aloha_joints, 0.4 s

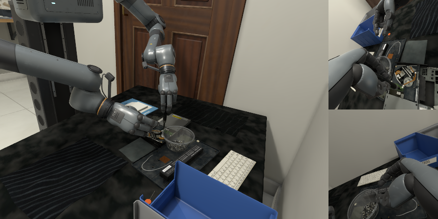R joints 36 50 -73 102 151 32 -16, 542 -29 638, 30 81 -50, 94 -34 1, 8, tips 16 29 123, 25 64 125, 6 44 75, -13 40 67. L joints 18 55 -57 114 29 -39 19, 483 125 619, 6 2 -100, -69 72 -2, 7, tips 16 -34 123, 24 -57 124, 6 -59 124, -14 -43 56. Torso joints 526. Base. Camera 883 -468 960, -50 74 -44, 81 59 7
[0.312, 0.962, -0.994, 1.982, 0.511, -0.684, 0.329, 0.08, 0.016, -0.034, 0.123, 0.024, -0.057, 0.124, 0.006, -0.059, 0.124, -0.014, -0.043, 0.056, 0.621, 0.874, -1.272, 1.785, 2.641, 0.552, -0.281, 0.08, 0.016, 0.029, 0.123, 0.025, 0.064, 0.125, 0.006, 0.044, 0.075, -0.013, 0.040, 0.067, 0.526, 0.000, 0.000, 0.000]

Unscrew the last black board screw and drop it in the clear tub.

[0.087, 0.631, -0.841, 1.937, -0.079, -1.068, 0.863, 0.00, 0.022, -0.069, 0.106, 0.023, -0.039, 0.116, 0.006, -0.040, 0.114, -0.013, -0.042, 0.057, 0.620, 0.871, -1.272, 1.781, 2.640, 0.550, -0.280, 0.08, 0.017, 0.029, 0.124, 0.025, 0.063, 0.125, 0.006, 0.044, 0.075, -0.013, 0.040, 0.067, 0.527, 0.000, 0.000, 0.000]
